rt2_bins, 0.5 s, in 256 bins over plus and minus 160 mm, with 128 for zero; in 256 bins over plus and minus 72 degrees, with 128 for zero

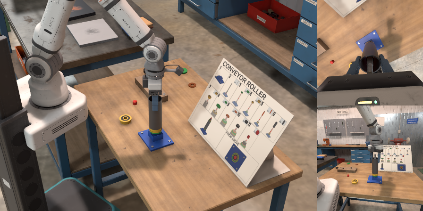R 252 -388 976, 0 0 -100, -75 -67 0, 50. Camera -757 -1294 1943, 61 54 -59, 66 -75 0

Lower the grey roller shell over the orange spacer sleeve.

0 128 128 120 128 128 128 162
